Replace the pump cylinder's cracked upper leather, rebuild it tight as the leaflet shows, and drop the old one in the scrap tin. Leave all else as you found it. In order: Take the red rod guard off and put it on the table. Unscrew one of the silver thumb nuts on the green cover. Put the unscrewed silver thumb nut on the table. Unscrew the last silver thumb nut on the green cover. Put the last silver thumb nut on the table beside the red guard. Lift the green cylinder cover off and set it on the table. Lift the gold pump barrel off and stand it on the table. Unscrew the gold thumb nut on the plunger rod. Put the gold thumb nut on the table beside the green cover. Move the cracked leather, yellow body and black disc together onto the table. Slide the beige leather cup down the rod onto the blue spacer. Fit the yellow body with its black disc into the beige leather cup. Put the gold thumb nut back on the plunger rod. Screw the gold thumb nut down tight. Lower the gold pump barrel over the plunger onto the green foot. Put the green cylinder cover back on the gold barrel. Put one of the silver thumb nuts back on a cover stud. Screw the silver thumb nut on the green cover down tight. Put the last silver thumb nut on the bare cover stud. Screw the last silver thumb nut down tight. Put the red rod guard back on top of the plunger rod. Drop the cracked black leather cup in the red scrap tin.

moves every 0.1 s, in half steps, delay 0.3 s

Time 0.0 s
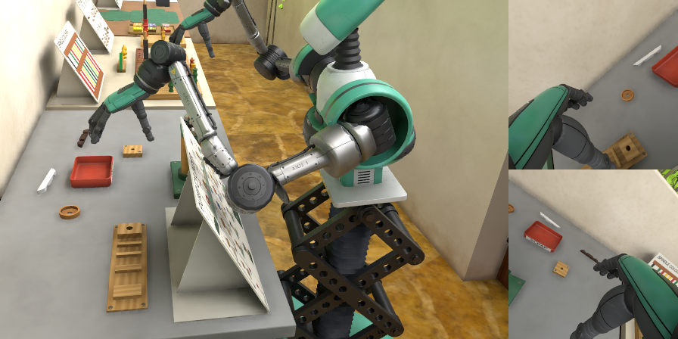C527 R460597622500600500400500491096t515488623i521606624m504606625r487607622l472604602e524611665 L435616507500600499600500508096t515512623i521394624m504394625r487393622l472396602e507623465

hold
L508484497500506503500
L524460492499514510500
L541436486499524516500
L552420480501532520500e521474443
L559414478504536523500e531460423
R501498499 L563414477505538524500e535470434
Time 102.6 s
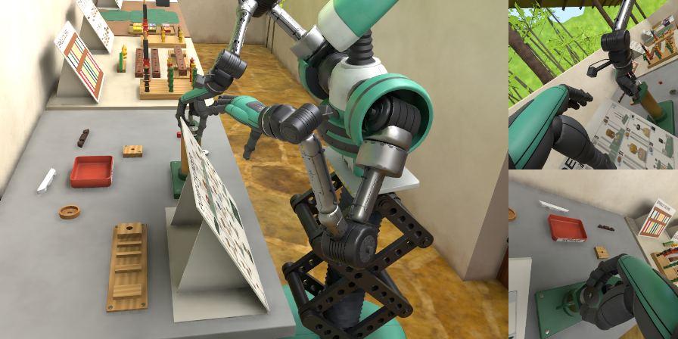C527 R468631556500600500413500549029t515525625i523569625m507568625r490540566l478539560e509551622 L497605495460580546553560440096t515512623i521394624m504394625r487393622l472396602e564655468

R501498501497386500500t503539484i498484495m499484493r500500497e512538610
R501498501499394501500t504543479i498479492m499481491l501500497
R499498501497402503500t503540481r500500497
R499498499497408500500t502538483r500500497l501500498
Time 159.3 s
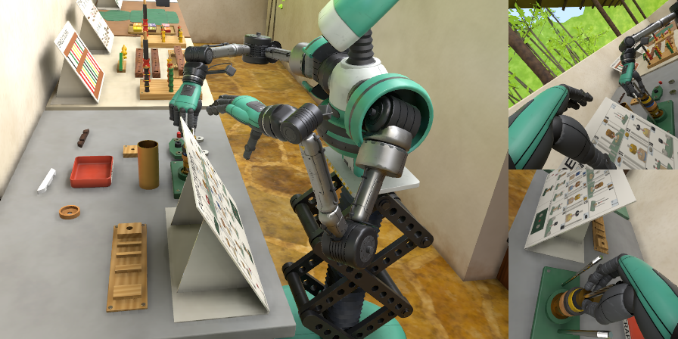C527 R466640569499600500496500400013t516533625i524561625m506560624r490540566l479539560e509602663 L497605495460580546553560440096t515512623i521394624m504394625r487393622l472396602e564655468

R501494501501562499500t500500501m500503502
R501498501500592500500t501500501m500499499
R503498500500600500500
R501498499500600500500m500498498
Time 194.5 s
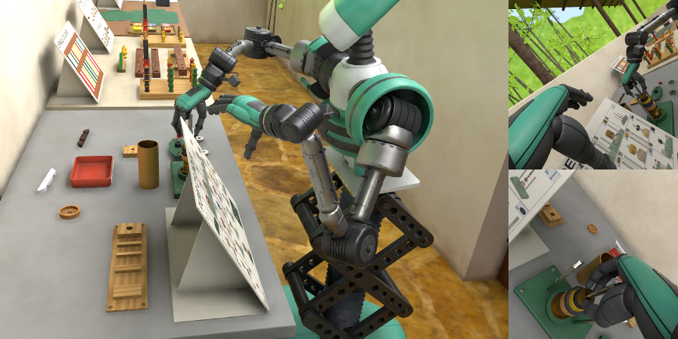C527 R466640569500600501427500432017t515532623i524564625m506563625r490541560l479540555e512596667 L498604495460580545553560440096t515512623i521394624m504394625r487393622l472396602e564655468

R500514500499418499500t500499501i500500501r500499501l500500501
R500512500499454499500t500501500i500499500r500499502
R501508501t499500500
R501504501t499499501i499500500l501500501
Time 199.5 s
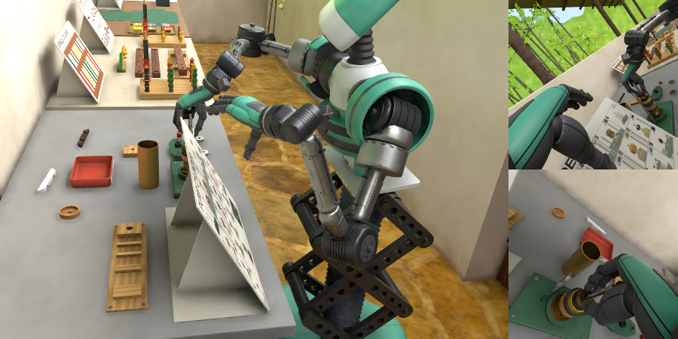C527 R466640569500600500405500470015t515530625i523560625m506560625r490540566l479539559e509593663 L498605495460580546553561440096t515512623i521394624m504394625r487393622l472396602e564655468

R503510500499402499500t500504499
R501510501499402499500t500505499m500502502
R501510501499400499500i501503501
R500506500499418499500t501504499
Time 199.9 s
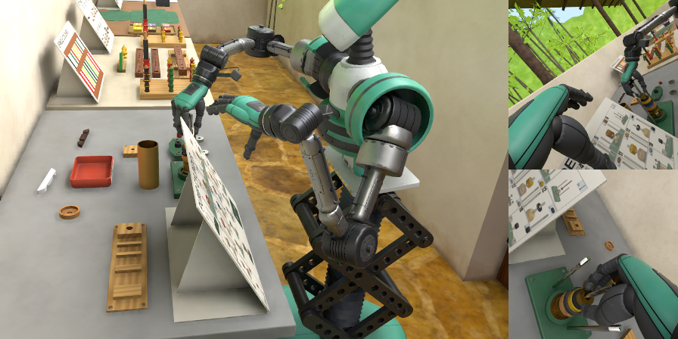C527 R466640569500600500452500412019t515528625i523561625m506561625r490540566l479539560e512596667 L497605495460580546553560440096t515512623i521394624m504394625r487393622l472396602e564655468

R501496499500456497500t501504499i500499500
R503492500501506499500t500505499
R501494501503558500500i499498499m501502501e522480526
R501496501501590499500t499500500m500499499
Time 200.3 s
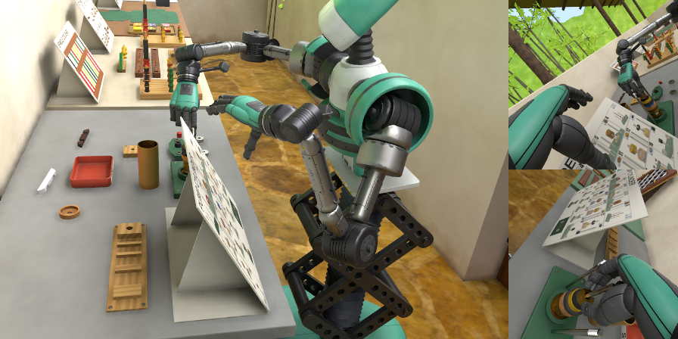C527 R466640569500600499512499401017t515530625i524564626m506561625r490540566l479539560e507599661 L497605495460580545553560440096t515512623i521394624m504394625r487393622l472396602e564655468

R503498500500598500500
R501500499500598500500t500498500
R500500500500596500500
R500500500501598501500e481498479
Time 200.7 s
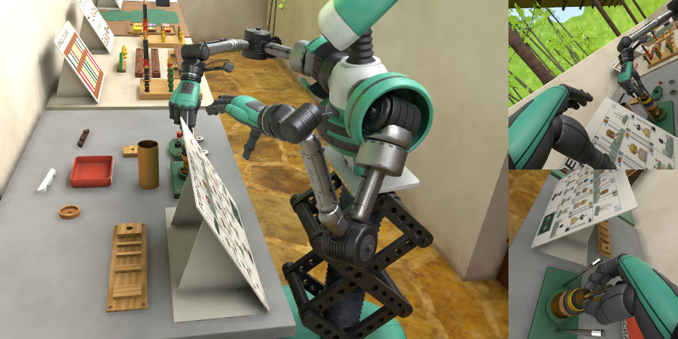C527 R466639569501600501467501406013t515534624i523561625m506562626r490540566l479539560e512595667 L497604495460580546553560440096t515512623i521394624m504394625r487393622l472396602e564654468

R500500500501602501500
R499498499501610501500
R499500499501602501500
R500508497501560501500
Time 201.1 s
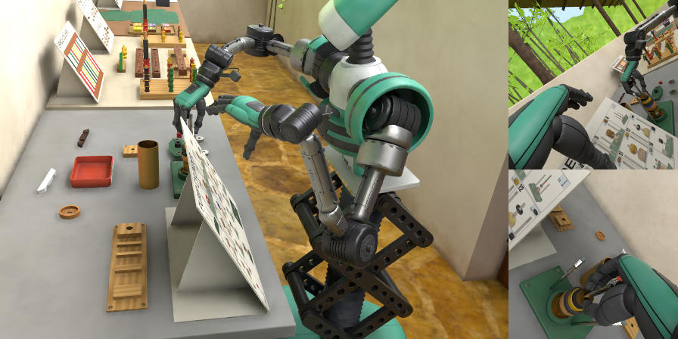C527 R466639569501600500413501451014t515532624i523562625m506562626r490540566l479539560e509594663 L497605495460580546553560440096t515512623i521394624m504394625r487393622l472396602e564654468

R500516500503504500500
R503514503503444500500e527504542
R503512503501402499500i500501500e546508565
R503510503501390499500t500507498i500498499m500499500l500500499e549510562
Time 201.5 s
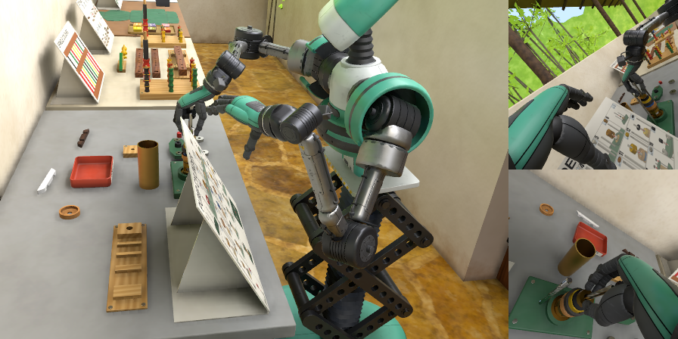C527 R466639569500600499400500505014t515532624i523561625m506561625r490540566l479539560e503594655 L497605495460580546553560440096t515512623i521394624m504394625r487393622l472396602e564654468

R501510501501392499500t500514496i499494498m500495499r500500497l500500497e538514547
R501510501499398499500t501522492i499490497m500491497l501500497e523512525
R501508501499402499500t501524490i498490496m500490496r500500497e509514511
R500508503499400499500t501522492i499490497m500492497r500500497l501501498e493516493
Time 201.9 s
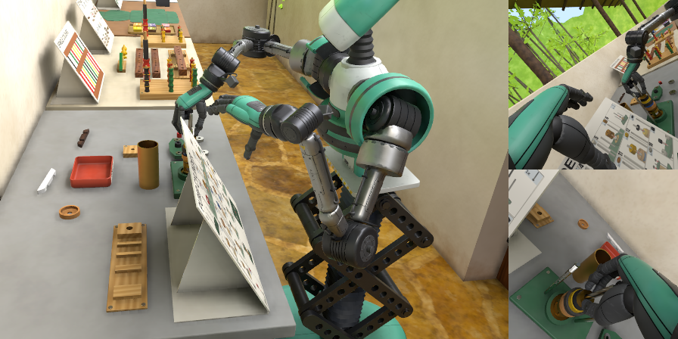C527 R466640569500600501419500442012t517533624i523561624m506560624r490540566l479539559e511595666 L497604495460580546553560440096t515512623i521394624m504394625r487393622l472396602e564654468

R499508501499398499500t502514495i498492498m500499500l501501498e477518475
R497504500499406499500t502508497i499494498m500502501r500500497l500500498
R499496499499440499500t501504499i499496499m500504502r500500497l500500498
R500490497499486499500t501501499i499497499l500500498
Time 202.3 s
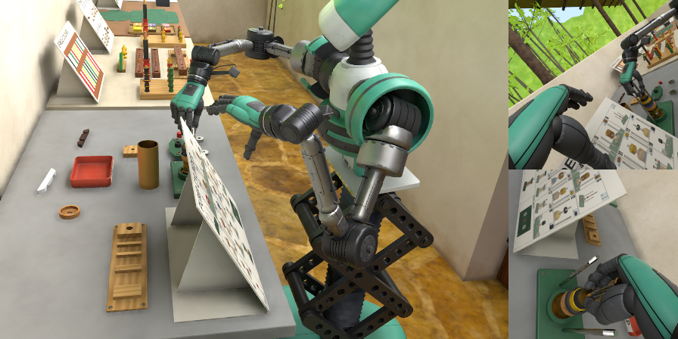C527 R466640569500600501479501402006t515537623i524562625m506554622r490540562l479540556e510598665 L498605495460580546553560440096t515512623i521394624m504394625r487393622l472396602e564655468

R501490499500542500500t501500500m500504501r500501498l500501498
R501494501500584500500t500498501i499499500m500503501r500502500l500501500
R501496501500598500500m500503501l500500501
R503498500500598500500t500496501r500499508l500499507e518474516
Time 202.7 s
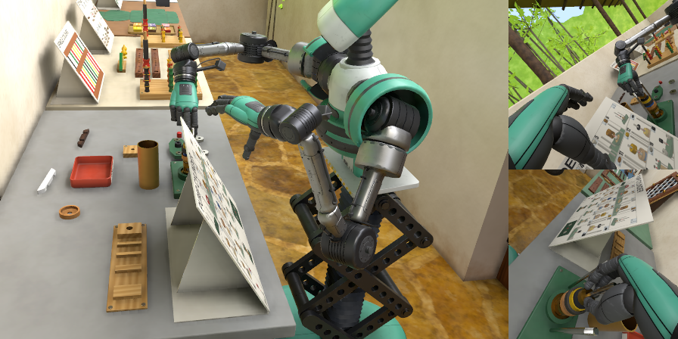C527 R466639569500600500507500400008t515537623i524562625m506558624r490540559l479540553e509598663 L497605495460580546553560440096t515512623i521394624m504394625r487393622l472396602e564655468

R501500499500598500500
R499500499501600501500e482504481
R499502499501602501500t500499500
R499500499500610500500
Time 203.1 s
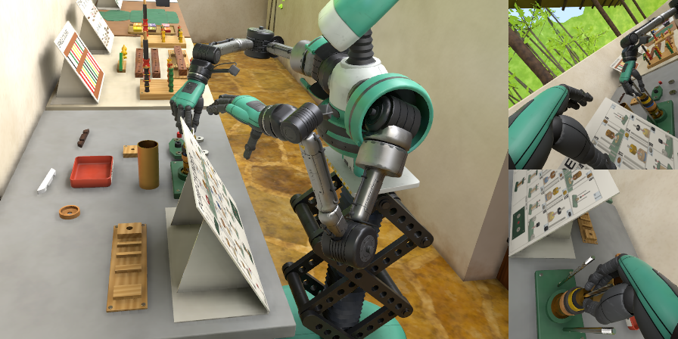C527 R466639569501600500440501420012t515534624i523561625m506561625r490540563l478539557e513594667 L497604495460580546553560440096t515512623i521394624m504394625r487393622l472396602e564654468

R499498499501608501500e447478422
R500498500503570500500
R500498500503526500500
hold
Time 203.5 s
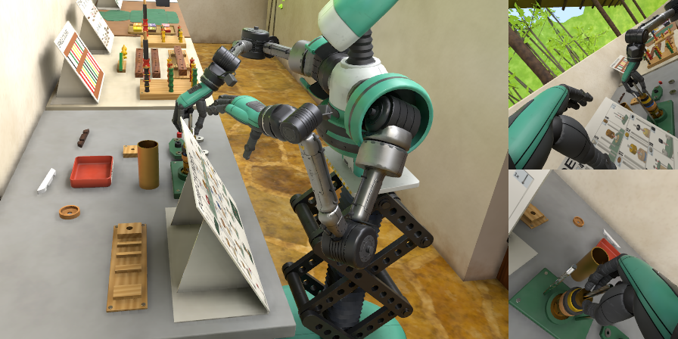C527 R466639569501600499401501485014t515532624i523561625m506561625r490540566l478539559e504594657 L497605495460580545553560440096t515512623i521394624m504394625r487393622l472396602e564655468

hold
hold
hold
Rt500494500i500506500m500507500
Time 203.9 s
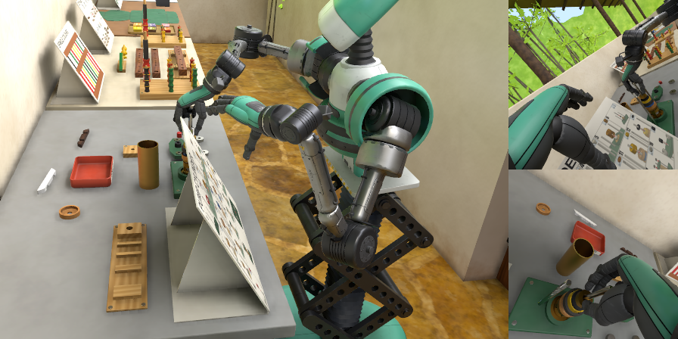C527 R466639569500600499400500506014t515532624i523561625m506561625r490540566l478539559e502593654 L497605495460580546553560440096t515512623i521394624m504394625r487393622l472396602e564655468

Rt500488500i500512500m500512500
hold
Rt500494500
hold
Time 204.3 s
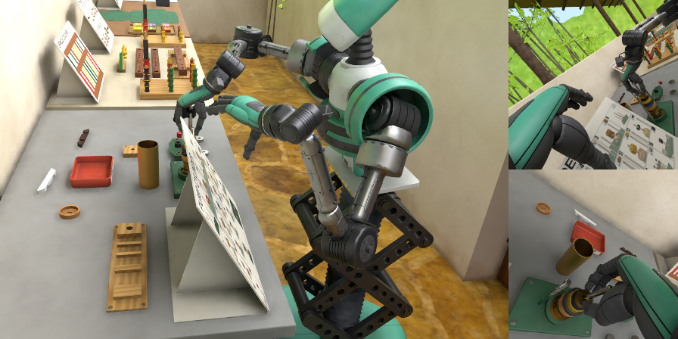C527 R466639569500600500400500506020t515529624i523564625m506565625r490540566l478539559e502593654 L497605495460580546553560440096t515512623i521394624m504394625r487393622l472396602e564655468

hold
R500504500
R501512501
R503516500
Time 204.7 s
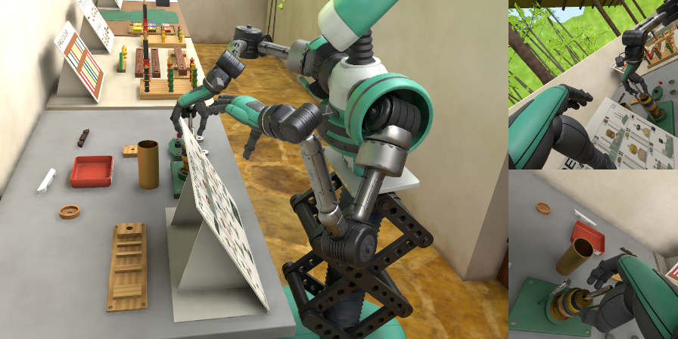C527 R466639569500600500400500506037t515521624i523573625m506573625r490540566l478539559e502593654 L497605495460580546553560440096t515512623i521394624m504394625r487393622l472396602e564655468

R501518499
R501522499
Rl501499500
hold
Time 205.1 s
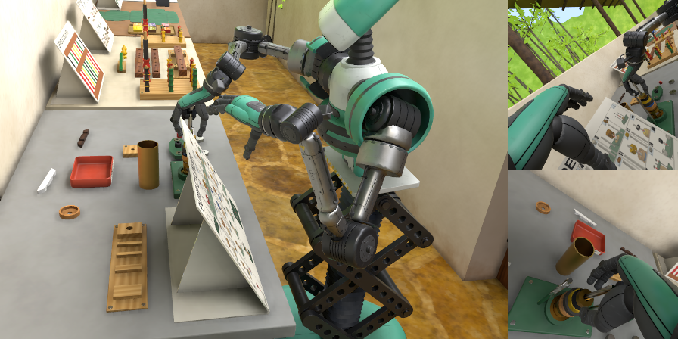C527 R466640569499600501400499506037t515521624i523573625m506573625r490540566l478539559e502593653 L498604495460580546553560440096t515512623i521394624m504394625r487393622l472396602e564655468

hold
Rt500505500i500496500m500496500l501500500
hold
Ri500496500m500496500
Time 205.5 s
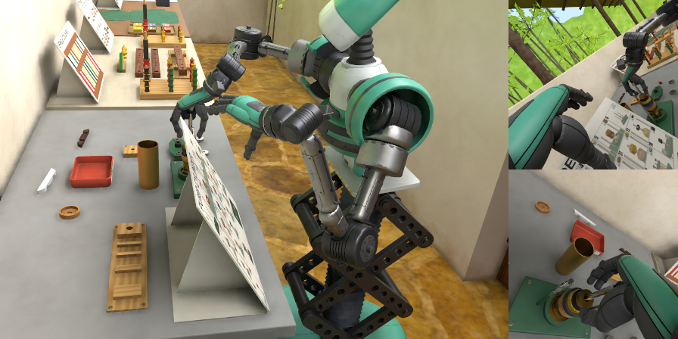C527 R466640569499600502400499506037t515521624i523573625m506573625r490540566l478538559e502593653 L497605495460580546553560440096t515512623i521394624m504394625r487393622l472396602e564655468

Rt500504500i500496500m500496500
Rt500499500i501500500m501500500
Rt501511498i500495499m500495499r500501499l501501499
Rt501516496i499493498m500493498r500500497l501501498
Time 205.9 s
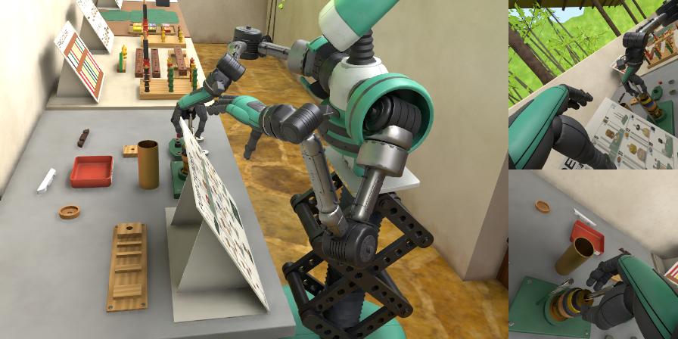C527 R466640569499600502400499506027t515526624i523568625m506568625r490540566l478539560e502593653 L498605495460580546553560440096t515512623i521394624m504394625r487393622l472396602e564655468

Rt501514496l501500497
Rt501511497i499495499m500495498r500500497l501500497
Rt501511497i500496500m500494498r500500497
R504520501496480499500r500500497l501500497
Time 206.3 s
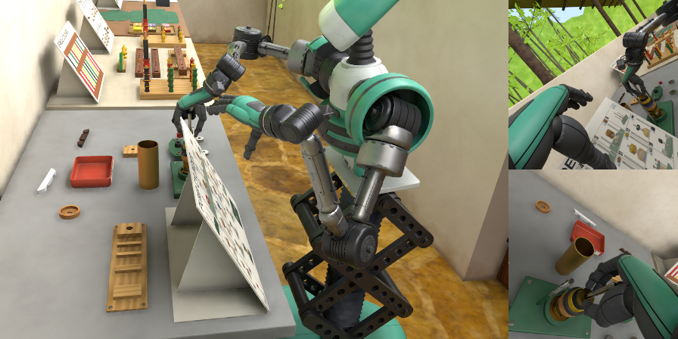C527 R466640569499600502400499506014t516534623i523562624m506564624r490540564l478540559e502593653 L498605495460580546553560440096t515512623i521394624m504394625r487393622l472396602e564655468

R504520501497440497500t501508498i500499500m500496499r500500497e534506554
R503520503497408497500t500504499i500501500m500499500r500500497l500500498e550506572
R503520503497398497500t498502499i501502500l500500498
R501518501499398499500t498499500i501503501m500501500r499501499l500501498
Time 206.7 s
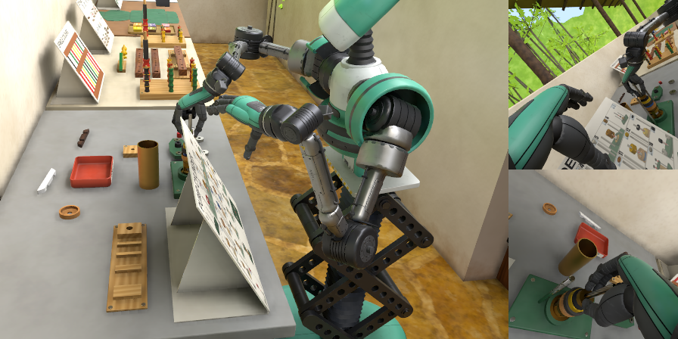C527 R466640569500600501401500485013t518534623i523561624m506563624r491540560l479540555e505594658 L498604495460580546553561440096t515512623i521394624m504394625r487393622l472396602e564655468

R501518501499402499500t497497501r499502500
R501516501499404499500t497498501l500501500
R500516503499406499500t497500500i500501500m500498499
R499514501499414499500t497501500i500499500
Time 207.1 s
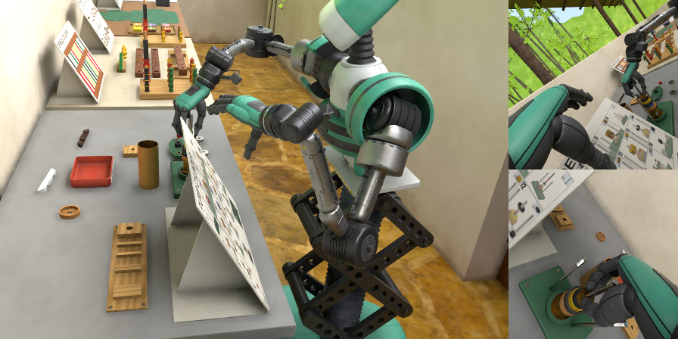C527 R466640569500600500437500422015t518534623i523563624m506565625r490541558l478540553e512596667 L498605495460580546553561440096t515512623i521394624m504394625r487393622l472396602e564655468

R497512500499448499500r500501499l500500499
R497508500500480500500t497506498i500497499m500495499r500501498
R499504501t497508498i499496499l500501498
R499500501t497507498
